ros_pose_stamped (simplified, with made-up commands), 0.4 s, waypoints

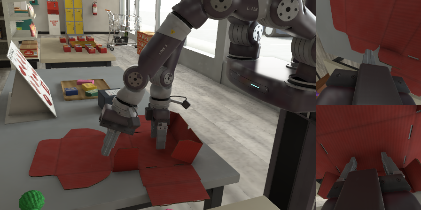R 442 -5 29, 1 0 -100, 0 -100 0, 76. L 623 127 78, 37 0 -93, -93 0 -37, 0. Base. Camera 659 834 472, -23 -91 -34, -97 23 4
right_pose: {position: {x: 0.4422, y: -0.0053, z: 0.0289}, orientation: {x: -1.000, y: 0.000, z: -0.005, w: 0.002}}
right_gripper: {position: 0.0759}
left_pose: {position: {x: 0.6234, y: 0.1271, z: 0.0781}, orientation: {x: -0.695, y: 0.694, z: -0.135, w: 0.134}}
left_gripper: {position: 0.0000}
base: {forward: 0.0000, left: 0.0000, turn_left: 0.000}

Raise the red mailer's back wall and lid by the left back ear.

right_pose: {position: {x: 0.4419, y: -0.0057, z: 0.0065}, orientation: {x: -1.000, y: 0.000, z: -0.005, w: 0.002}}
left_pose: {position: {x: 0.6179, y: 0.1257, z: 0.0606}, orientation: {x: -0.695, y: 0.694, z: -0.135, w: 0.134}}
left_gripper: {position: 0.0002}
